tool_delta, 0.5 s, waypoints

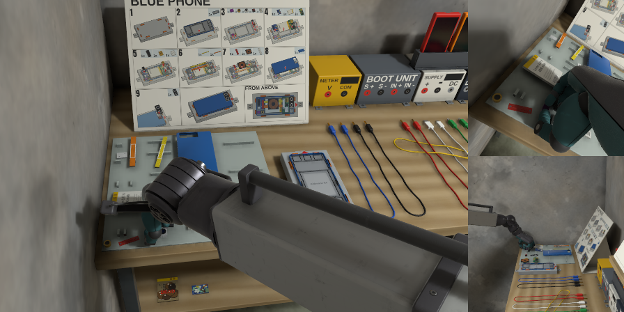R -118 585 466, -18 98 -9, -16 6 99, 0, tips 18 36 104, 19 58 104, 6 34 82, -8 30 74, -17 31 65. Base. Camera 588, 4 65 76, 100 -6 0

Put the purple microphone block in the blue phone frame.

R499498482t500502498i500497498m500499495r500499495l500500497 B500500500
